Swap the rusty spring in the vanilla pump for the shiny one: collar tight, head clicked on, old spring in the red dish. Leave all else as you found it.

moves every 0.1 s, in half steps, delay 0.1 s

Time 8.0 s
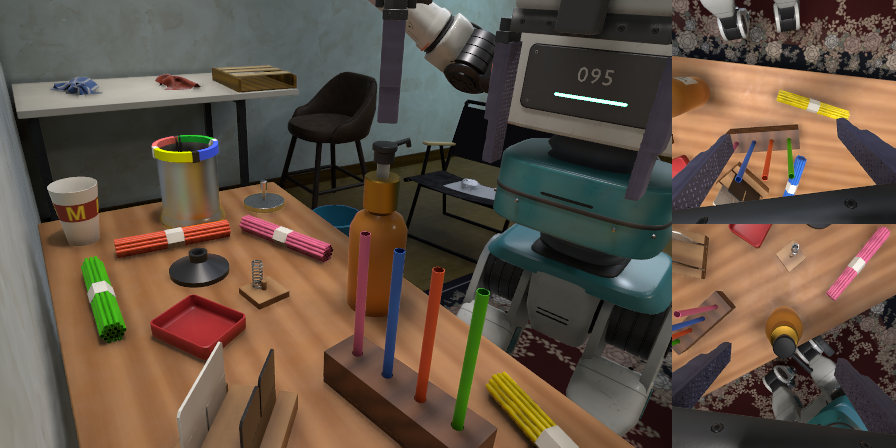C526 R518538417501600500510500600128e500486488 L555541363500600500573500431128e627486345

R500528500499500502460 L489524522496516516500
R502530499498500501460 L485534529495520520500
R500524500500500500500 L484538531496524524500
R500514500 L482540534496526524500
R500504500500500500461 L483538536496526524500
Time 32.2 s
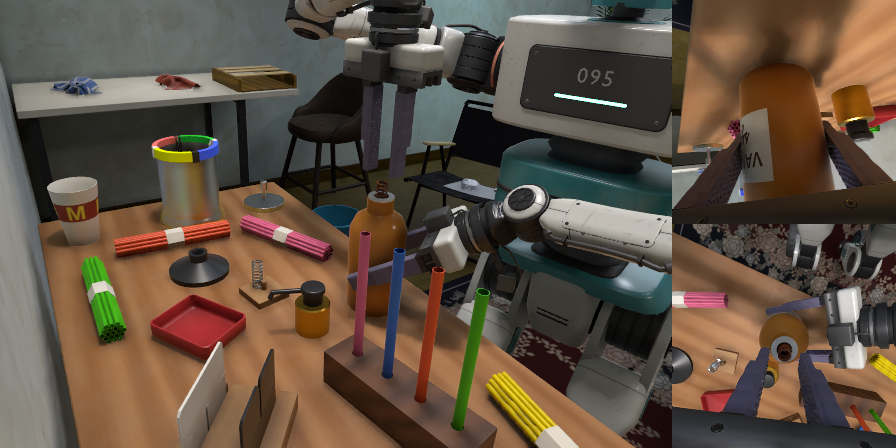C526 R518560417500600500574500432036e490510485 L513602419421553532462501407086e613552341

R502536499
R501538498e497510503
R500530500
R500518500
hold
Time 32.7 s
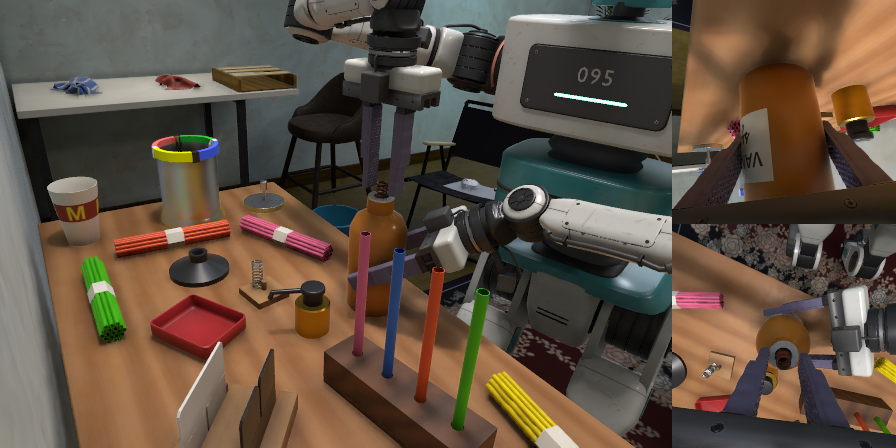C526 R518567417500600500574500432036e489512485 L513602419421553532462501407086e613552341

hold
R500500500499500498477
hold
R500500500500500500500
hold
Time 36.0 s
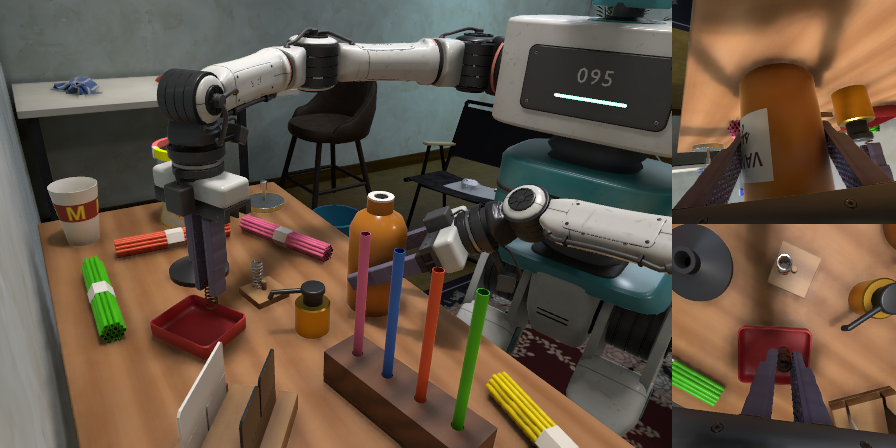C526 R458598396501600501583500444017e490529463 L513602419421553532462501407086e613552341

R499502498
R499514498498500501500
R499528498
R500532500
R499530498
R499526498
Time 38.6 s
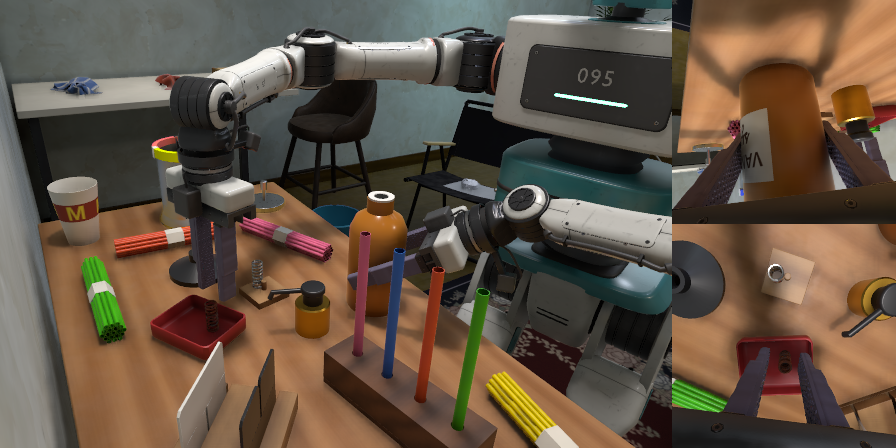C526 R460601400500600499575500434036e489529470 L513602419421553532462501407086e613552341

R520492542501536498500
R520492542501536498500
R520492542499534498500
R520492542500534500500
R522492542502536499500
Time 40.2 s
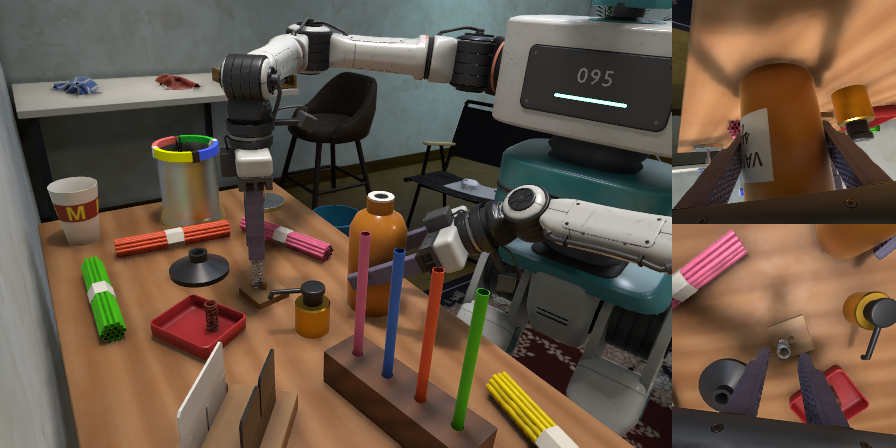C526 R470597422500600500523500403036e487527495 L513602419421553532462501407086e613552341

R502544501
R500536500
R500520500498500501500
R500506500
hold
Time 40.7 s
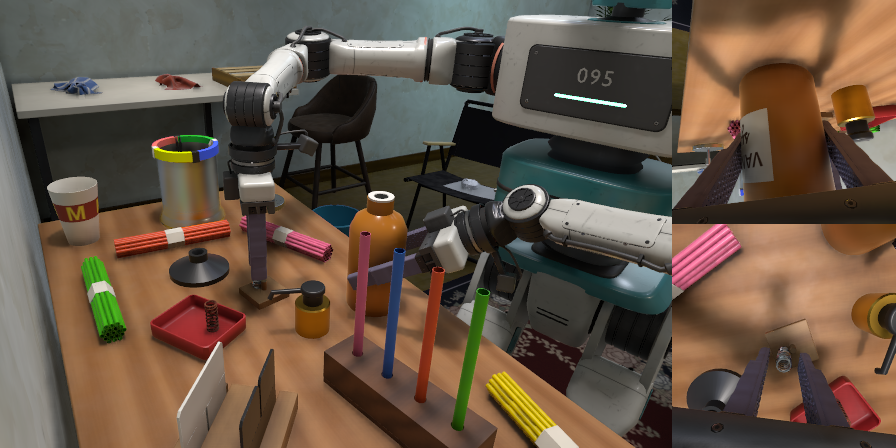C526 R471606422500600500523500403036e487530495 L513602419421553532462501407086e613552341

R500500500500500500477
hold
hold
hold
hold
hold
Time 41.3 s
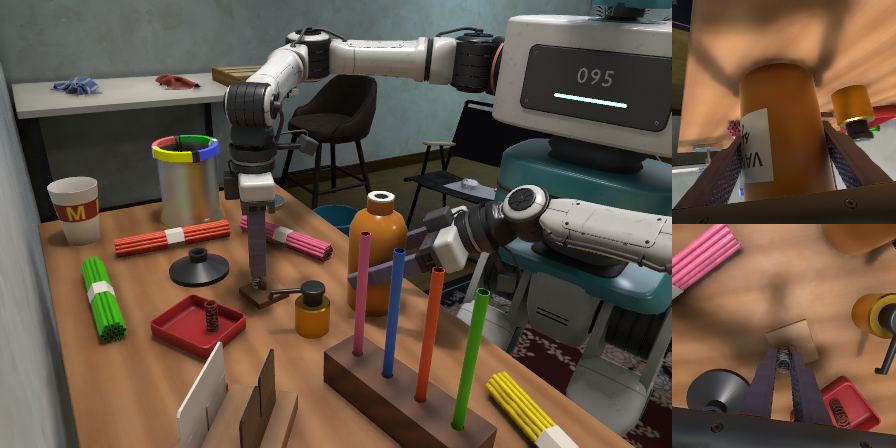C526 R471606422500600500523500403017e487530495 L513602419421553532462501407086e613552341

hold
R500500500500500500495
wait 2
R500468500
R504436499
R516416498
R531410498502498499500e502462499
R545406496502496499500
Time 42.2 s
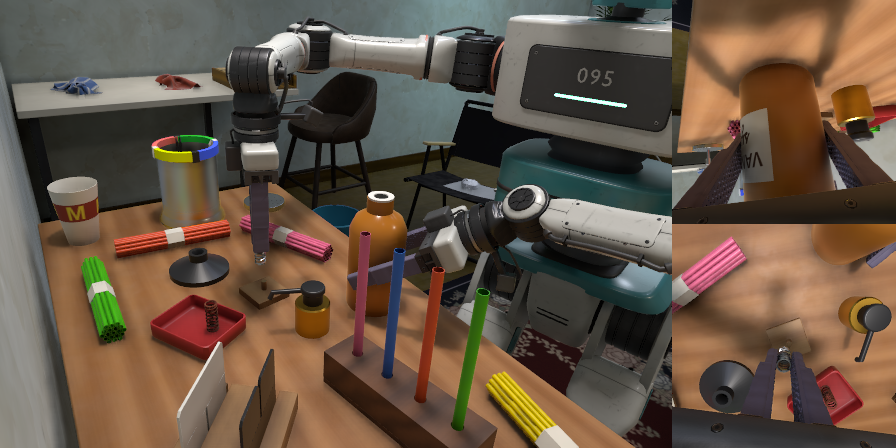C526 R473592421500600499523499403017e487527496 L513602419421553532462501407086e613552341

R553408496499494498500
R555410495499494498500
R554412493
R558422492502496499500
R564436493502494499500
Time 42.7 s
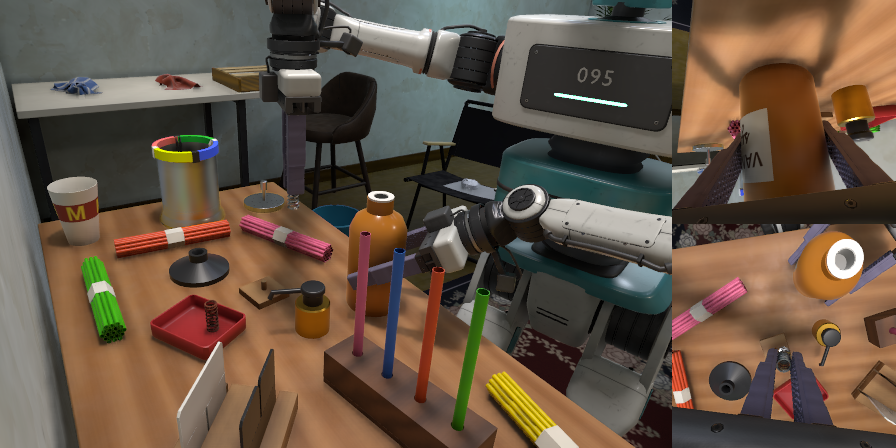C526 R487567420500600499527499404017e488517495 L513602419421553532462501407086e613552341

R571450493500492500500
R579464493499492498500e505472482
R587482491501492498500
R589494490499492498500
R575504492499494498500
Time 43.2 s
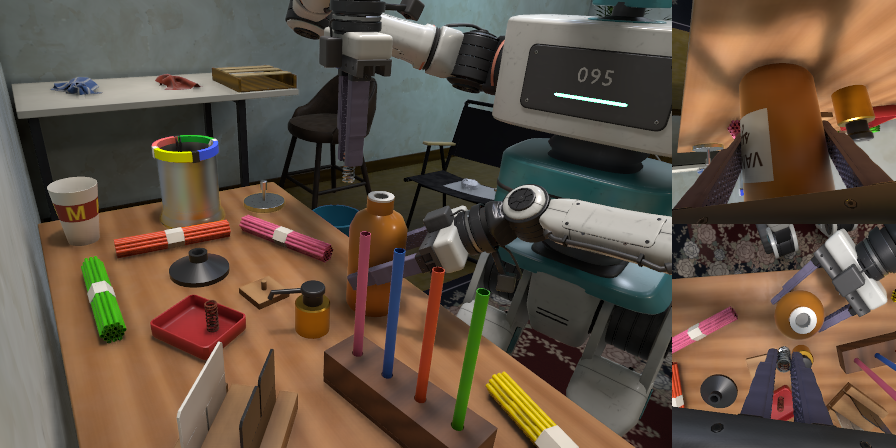C526 R508557418500600500534500406017e489510489 L513602419421553532462501407086e613552341

R555506495499496498500
R530506496
hold
hold
R498500501500498500500
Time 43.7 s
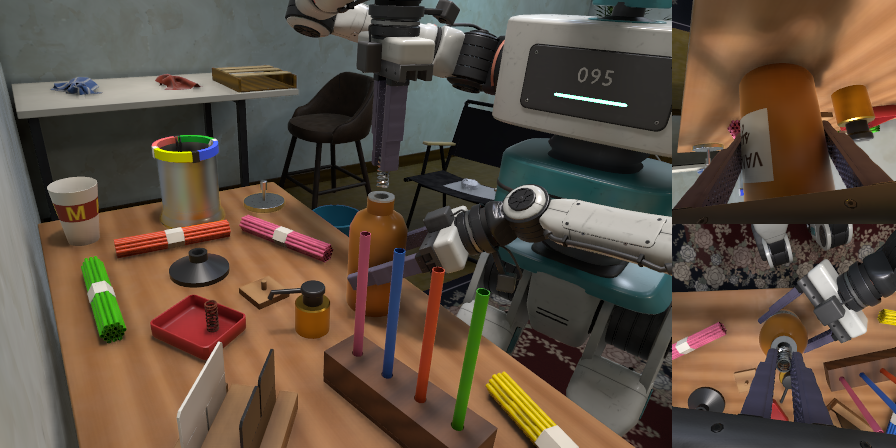C526 R518558417500600499536499407017e490509485 L513602419421553532462501407086e613552341

hold
hold
R500514500
R501528498
R501532498
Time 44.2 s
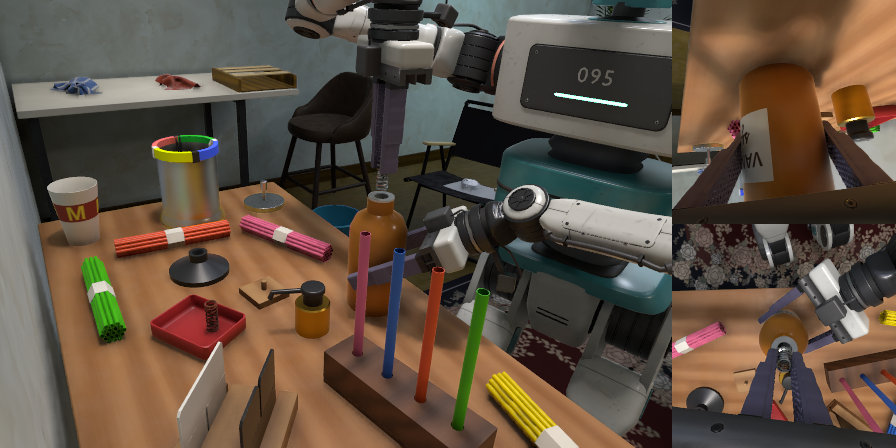C526 R518560417500600499537499407017e490509485 L513602419421553532462501407086e613552341

R499530498
R500528500
R501526502
R501516502
R500506500
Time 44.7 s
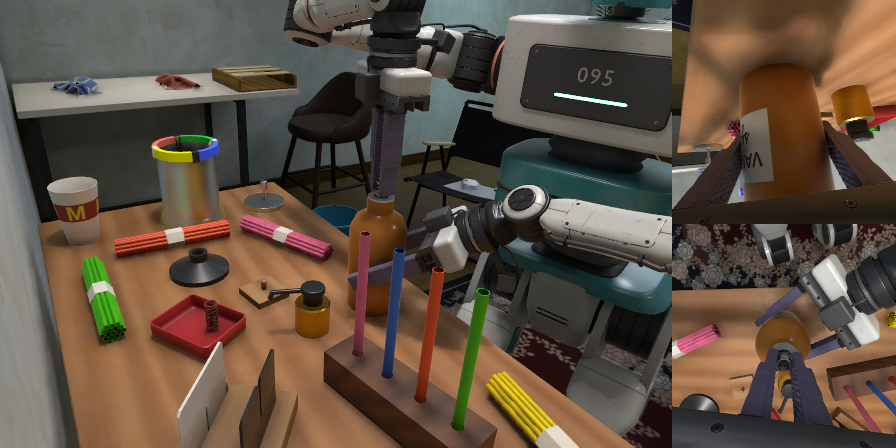C526 R519568417500600499537499407017e489513485 L513602419421553532462501407086e613552341

hold
hold
R500500500500500500519
hold
hold
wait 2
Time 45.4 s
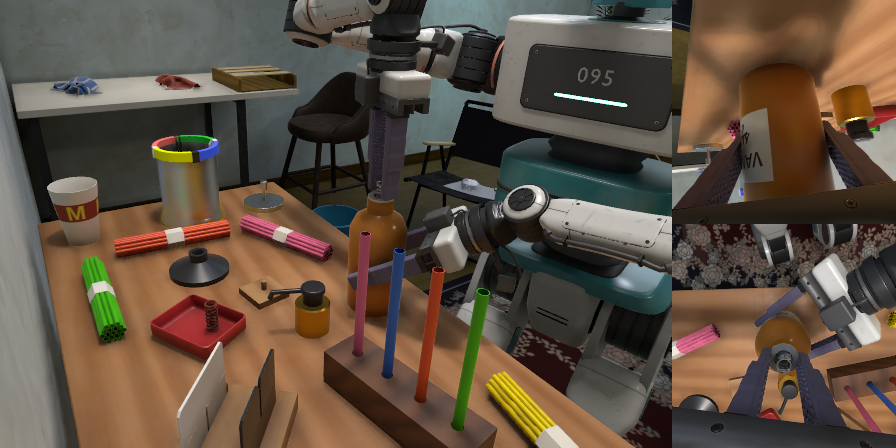C526 R519568417500600499537499407036e489513485 L513602419421553532462501407086e613552341

hold
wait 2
R500472500e504484499
R495448497500502500536e507472496
R482452486500510500500
R466474476500518500500
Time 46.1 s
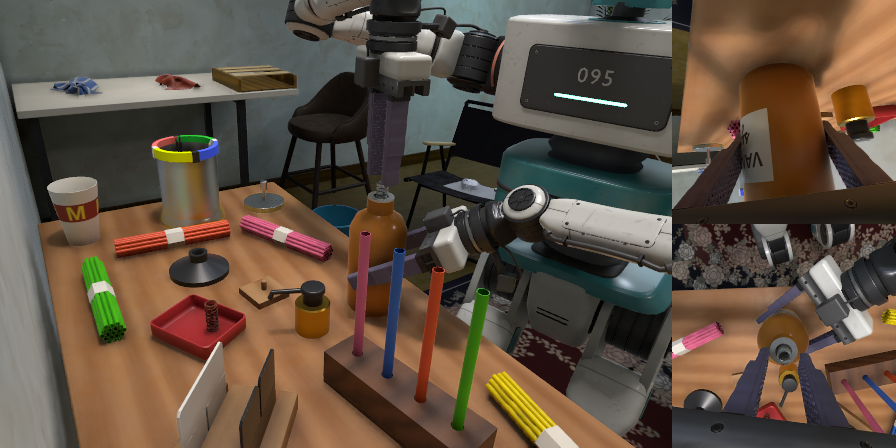C526 R518561416500600499536499407036e489510485 L513602419421553532462501407086e613552341

R451504466502526499500
R443530460500530500500
R445552459501528502500
R451564464501526502500
R456576467501524502500
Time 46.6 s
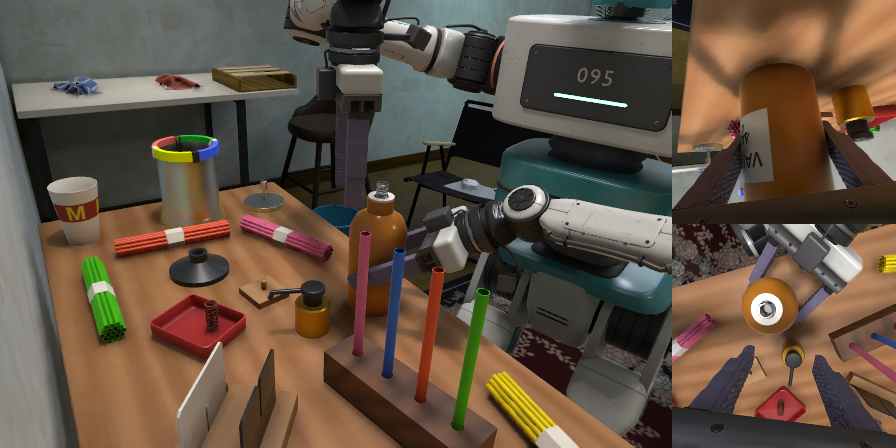C526 R504567407500600501512501401072e489512480 L513602419421553532462501407086e613552341

R459582470498522501500e496528486
R461584471498520501500
R466582476499516502500
R479568485499510502500
R493548496
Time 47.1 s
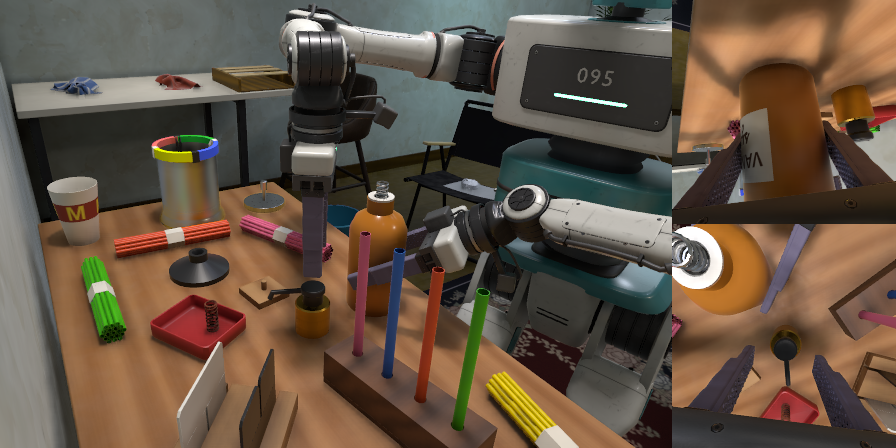C526 R494589399500600501494501400072e488520474 L513602419421553532462501407086e613552341

R500526500
hold
hold
hold
hold
R500522500499502498500
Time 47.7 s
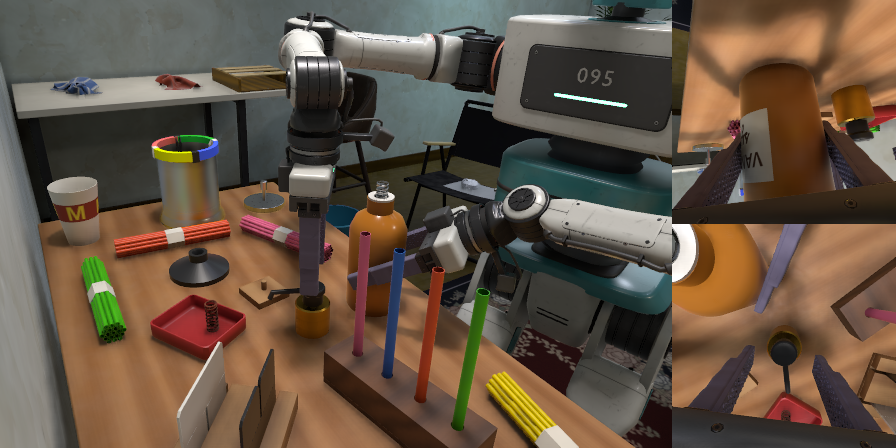C526 R494594399500600500493500400072e488523474 L513602419421553532462501407086e613552341

R500544500
R500552500
R502548499
R502548499
R500548500
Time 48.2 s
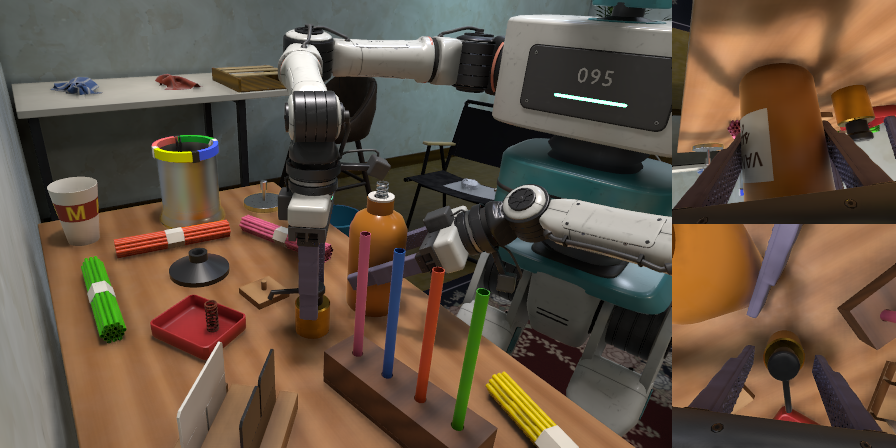C526 R494605399500600500492500400072e488528473 L513602419421553532462501407086e613552341

R500544500
R500536500
R500520500
R500508500
hold
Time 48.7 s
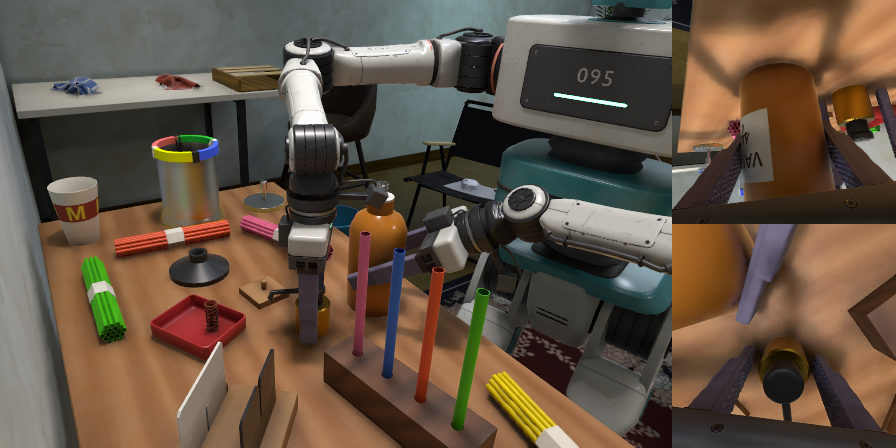C526 R494614399500600500492500400072e488533473 L513602419421553532462501407086e613552341

R500500500500500500470
hold
hold
hold
hold
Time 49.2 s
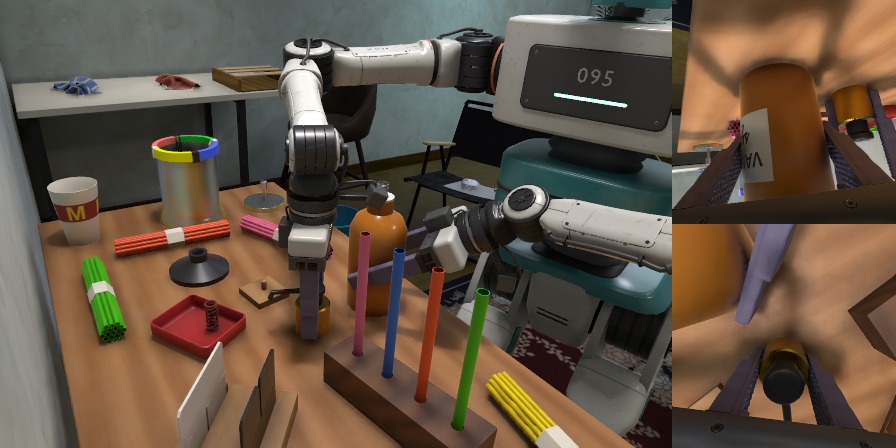C526 R494614399500600500492500400051e488533473 L513602419421553532462501407086e613552341

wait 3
R500468500
R500436500e499466504 Le500500500
R502416501500496500500e500456506
R505412505500490500500
R508416508500482500500
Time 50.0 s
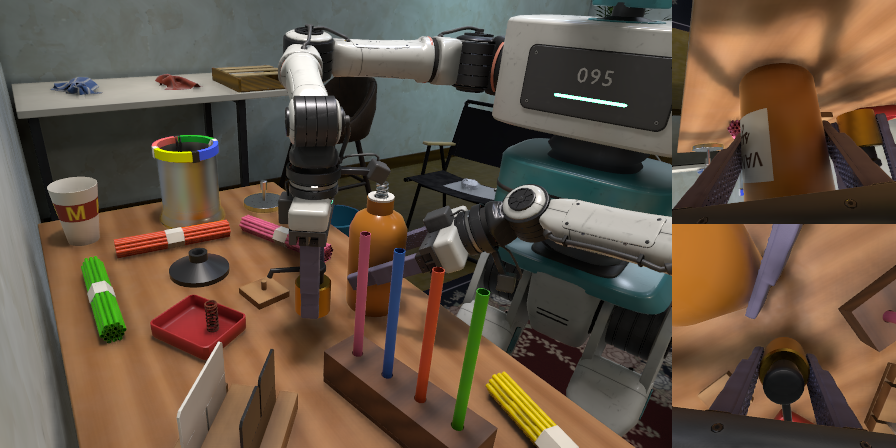C526 R494603399500600500493500400050e488527474 L513602419421553532462501407086e613552341

R513426511502472499500
R518432514502466499500
R519434516500466500500
R519434516500466500500
R518434514502464499500
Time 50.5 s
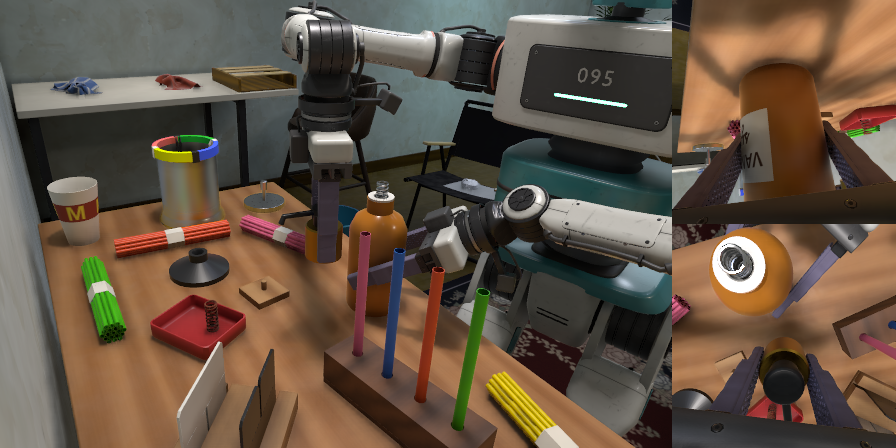C526 R498582402500600499519499402050e488519477 L513602419421553532462501407086e613552341

R520436513502464499500
R520438513500464500500
R518440514500464500500
R519446516502464499500e505474505
R519456516502464499500
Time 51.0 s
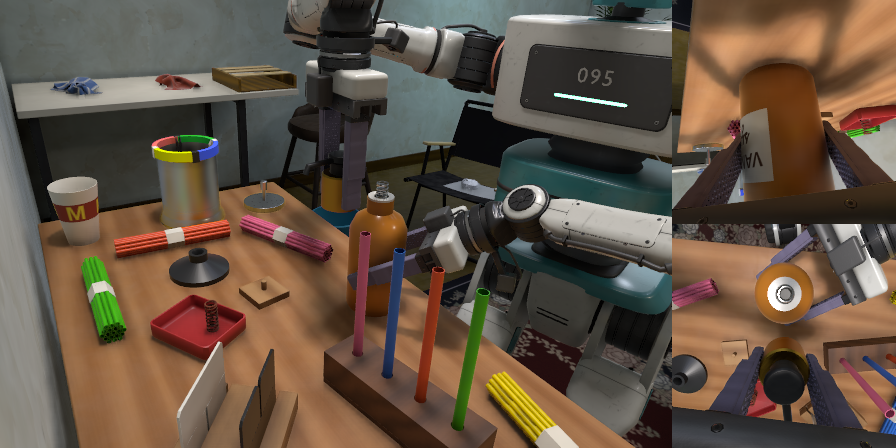C526 R503565406500600499551500414050e489513479 L513602419421553532462501407086e613552341

R518464514500464500500
R518474514500466500500
R518484514500466500500
R520494513500464500500
R518502514499464498500
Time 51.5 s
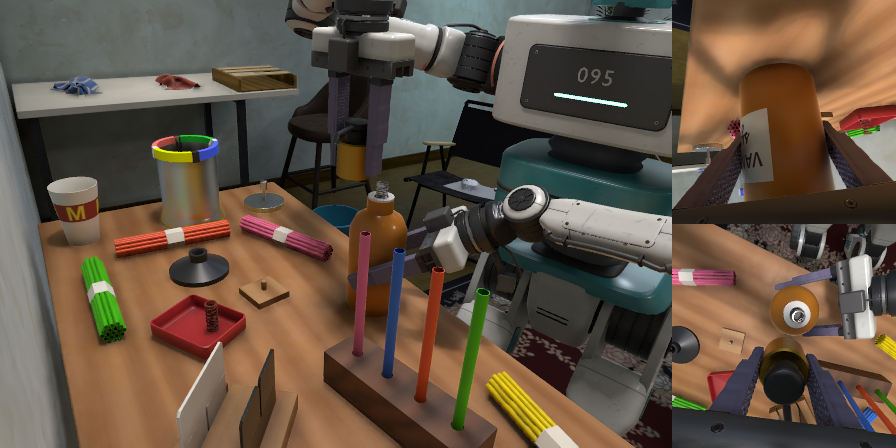C526 R508556410500600500577500436050e490509480 L513602419421553532462501407086e613552341

R519504516499464498500
R519504516500466500500
R518506514502466499500
R520506513502464499500e500500506
R520506513500464500500
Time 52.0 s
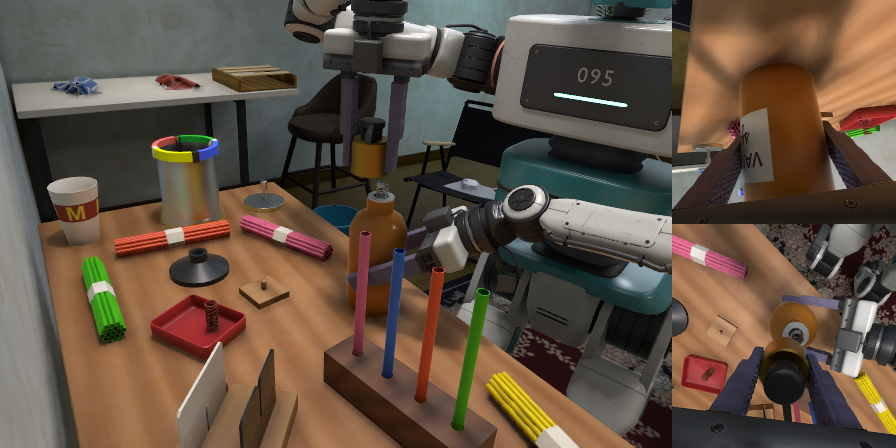C526 R513557414500600500594500465050e489511482 L513602419421553532462501407086e613552341

R518504514500466500500
R513504511500472500500
R510502508500482500500
R505500505500490500500
hold
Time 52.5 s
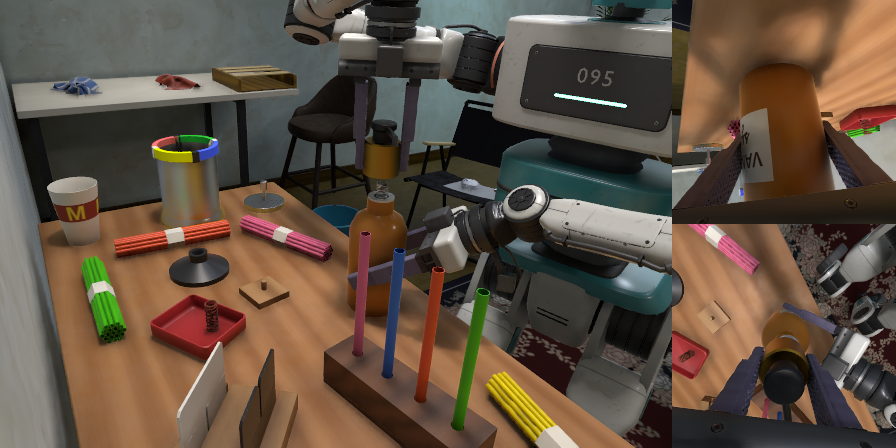C526 R518558417500600500600500492050e489512483 L513602419421553532462501407086e613552341

R500500500
hold
R500502500
R501514498
R503526495
R503530497
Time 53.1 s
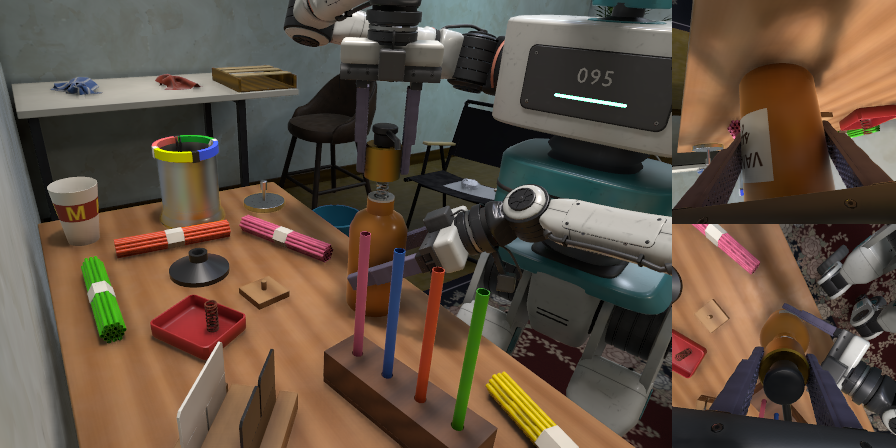C526 R518560417500600500600500494050e489513483 L513602419421553532462501407086e613552341

R502530499
R500526500
R501524502
R501522502
R500520500
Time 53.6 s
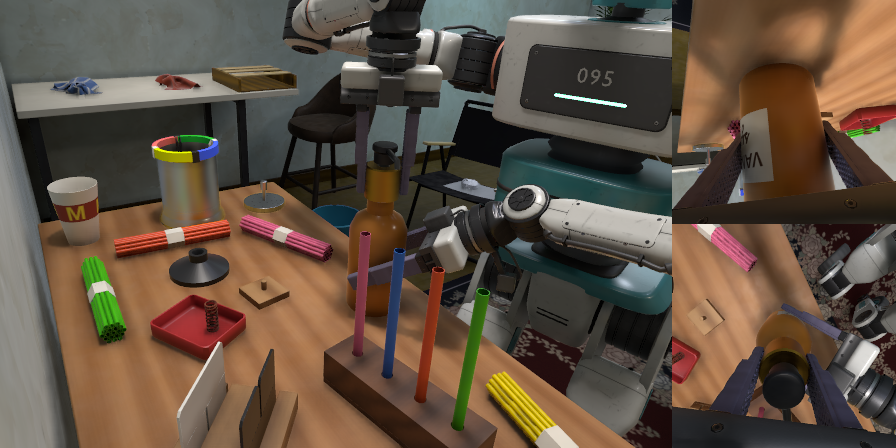C526 R518568417500600500600500494050e488516484 L513602419421553532462501407086e613552341

R500512500
hold
R500504500
hold
R500504500498502501500
R500504500498516501500
R500504500500536500500e500494506
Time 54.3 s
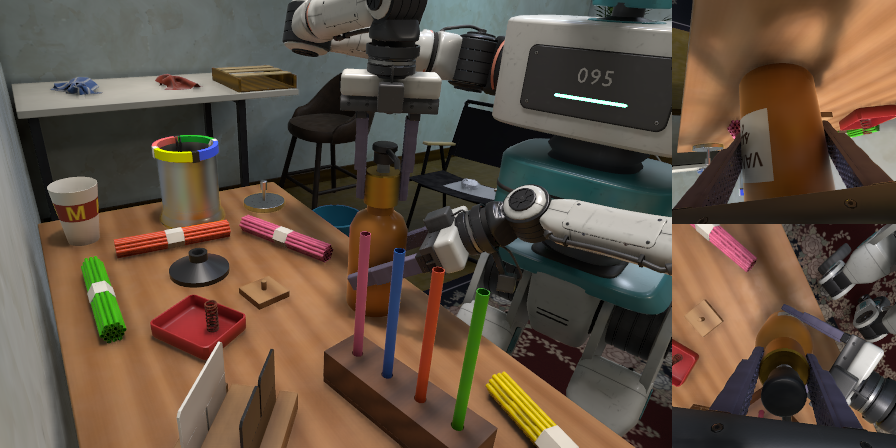C526 R518570417500600500600500493050e488517484 L513602419421553532462500407086e613552341

R499504498498568501500
R499504498498594501500
R499504498500606500500e502488506
R500504500500608500500
R500504500500608500500
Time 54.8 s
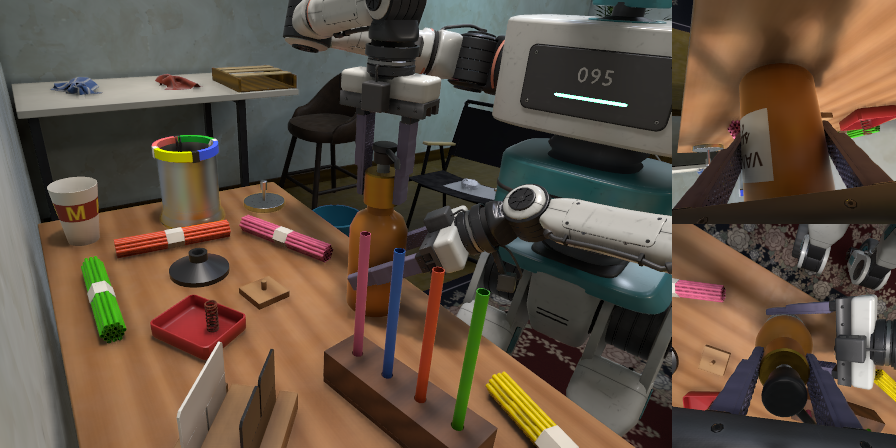C526 R518570417500600500574500433050e488515485 L513602419422553532462501407086e613552341

R500504500500608500500
R500504500500610500500e504486505
R502504499500610500500
R500504500500608500500
R500504500500608500500
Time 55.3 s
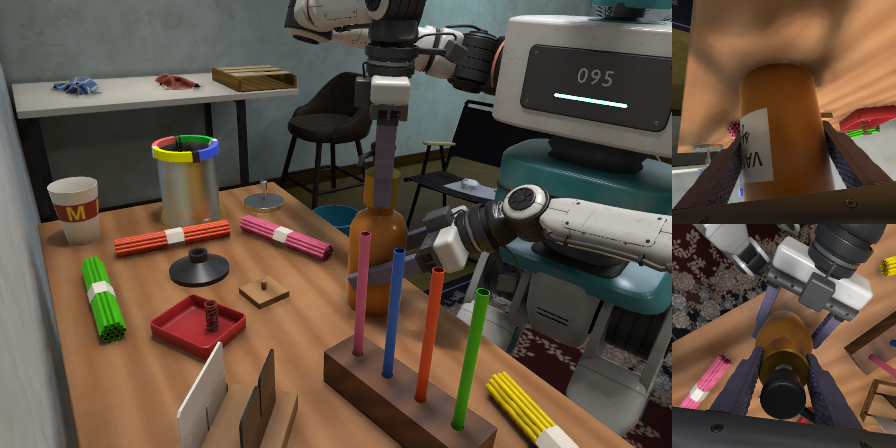C526 R518570417500600500482500402050e489512486 L513602419422553532462501407086e613552340

R499504498500608500500e504484501
R502504499500608500500
R502504499500608500500
R500504500500608500500
R499504498500610500500e504484501
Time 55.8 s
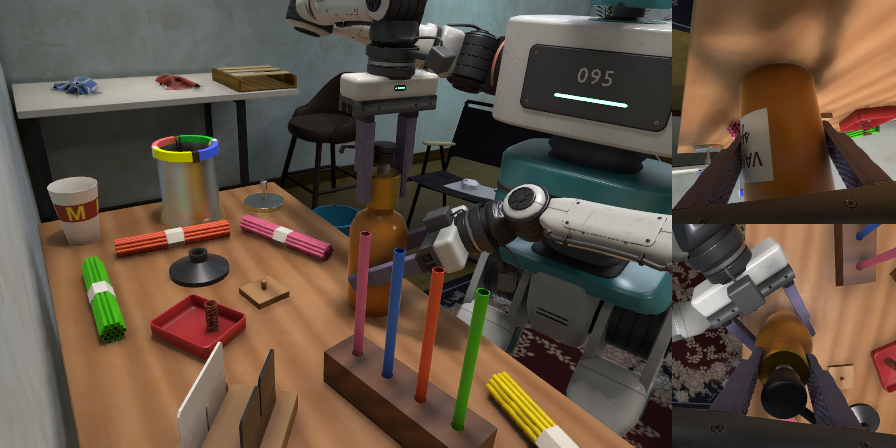C526 R518570417500600500407500462050e490509487 L513602419422553532462501407086e613552340

R499504498502610499500
R499504498500608500500
R500504500500608500500e505484503
R500504500499608498500
R502504499499608498500
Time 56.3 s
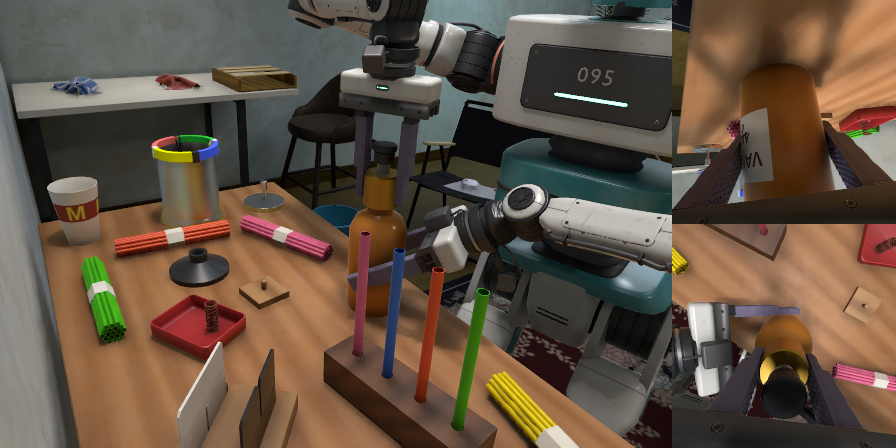C526 R518570417500600500419500558050e491505487 L513602419422553532462501407086e613552341

R500504500499608498500e508484500
R499504498499610498500
R499504498499610498500
R499504498499606498500
R500504500499596498500
